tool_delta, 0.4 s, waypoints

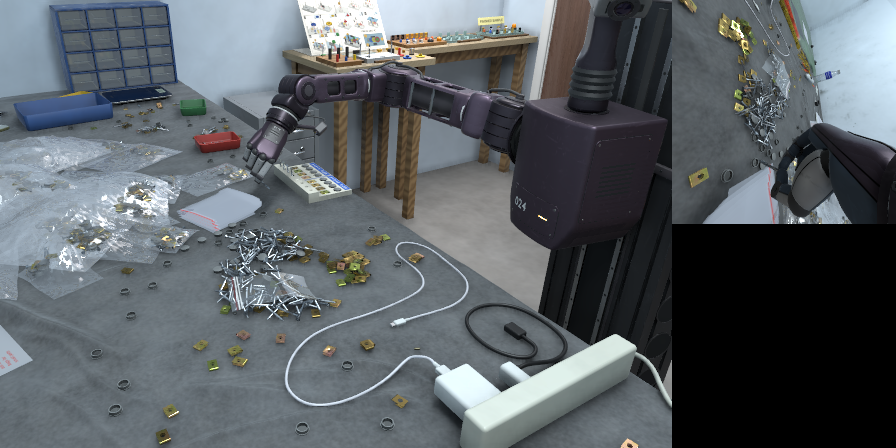R -157 428 1031, -46 89 6, -13 0 -99, 0, tips 15 32 90, 16 44 92, 6 38 54, -8 36 48, -18 35 43. Base. Camera 512, 0 45 89, 100 -1 0

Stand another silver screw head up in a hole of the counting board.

R528359490507462509500t500504498i501496498m500499499r500499499l500500500 B500500500
